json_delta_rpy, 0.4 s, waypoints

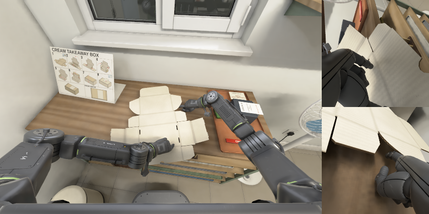R 589 -166 766, 4 9 -99, 39 92 10, 0, tips 22 70 73, 22 120 81, 6 37 62, -8 34 55, -18 33 50. L 361 -15 787, 48 0 -88, -17 98 -9, 57, tips 15 7 103, 13 -89 104, 5 -36 62, -9 -34 55, -18 -33 50. Base. Head 0 52. Camera 129 -1 1404, 62 0 -78, 0 -100 0

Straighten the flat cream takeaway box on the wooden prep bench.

{"right": {"position": {"x": 0.4, "y": 13.7, "z": 1.5}, "rotation": {"roll": 0.0, "pitch": -0.1, "yaw": 1.3}, "thumb": {"thumb_x": -0.1, "thumb_y": -0.1, "thumb_z": -0.8}, "index": {"index_x": 0.0, "index_y": 0.1, "index_z": -0.1}, "middle": {"middle_x": 0.0, "middle_y": 0.1, "middle_z": 0.4}, "little": {"little_x": 0.1, "little_y": -0.1, "little_z": 0.0}}, "left": {"position": {"x": 24.0, "y": 7.9, "z": 5.0}, "rotation": {"roll": 7.0, "pitch": -14.3, "yaw": -8.6}, "grip": 0.75, "thumb": {"thumb_x": -1.1, "thumb_y": 3.6, "thumb_z": 0.8}, "index": {"index_x": 0.4, "index_y": -0.1, "index_z": 0.0}, "middle": {"middle_x": 0.5, "middle_y": 0.7, "middle_z": -0.8}, "ring": {"ring_x": -0.1, "ring_y": -0.1, "ring_z": -0.1}, "little": {"little_x": 0.4, "little_y": 0.0, "little_z": -0.1}}, "base": {"forward": 0.1, "left": -0.1, "turn_left": 0.0}}
